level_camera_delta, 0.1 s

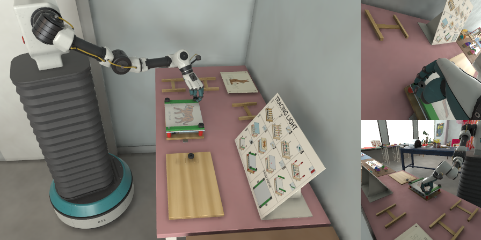R 89 829 1234, 1 100 0, 63 -1 -77, 9, tips 21 37 122, 24 55 124, 7 66 126, -10 43 56, -22 42 51. Base. Camera 906, 0 62 78, 100 -1 0

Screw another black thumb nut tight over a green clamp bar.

R496502495500507502491t502523489i497489495m498479490r500500500l501499501 B500500500
